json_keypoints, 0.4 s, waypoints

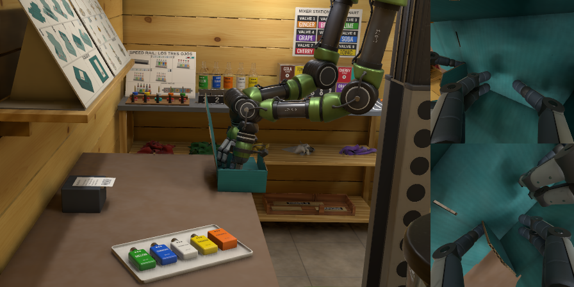R 485 -79 831, 28 19 -94, 60 73 32, 55, tips 0 -36 145, 12 36 147, -12 35 146. L 468 20 831, 14 -48 -87, 11 88 -47, 37, tips 0 26 145, 12 -28 147, -12 -28 147. Base. Camera 629 1788 1422, -5 -96 -27, -100 4 3
{"right": {"points": [451.0, -101.8, 943.8, 462.1, -106.6, 818.8, 507.1, -52.3, 842.8], "thumb": [0.0, -36.2, 144.8], "index": [11.5, 35.8, 146.8], "middle": [-11.5, 35.0, 146.2]}, "left": {"points": [450.8, 77.5, 935.2, 471.1, 45.2, 817.9, 465.1, -4.9, 844.5], "thumb": [0.0, 26.4, 145.2], "index": [11.5, -27.7, 147.0], "middle": [-11.5, -28.0, 146.8]}, "base": [0.0, 0.0, 0.000]}

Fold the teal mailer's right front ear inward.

{"right": {"points": [446.8, -108.5, 961.0, 449.0, -122.5, 831.2, 511.6, -47.8, 865.2], "thumb": [0.0, -60.5, 145.5], "index": [11.5, 36.5, 146.9], "middle": [-11.5, 43.1, 146.3]}, "left": {"points": [451.6, 78.9, 921.5, 472.5, 59.6, 796.7, 462.8, -18.6, 839.3], "thumb": [0.0, 58.4, 146.2], "index": [11.5, -28.4, 147.0], "middle": [-11.5, -28.1, 146.7]}, "base": [0.1, -0.1, 0.000]}
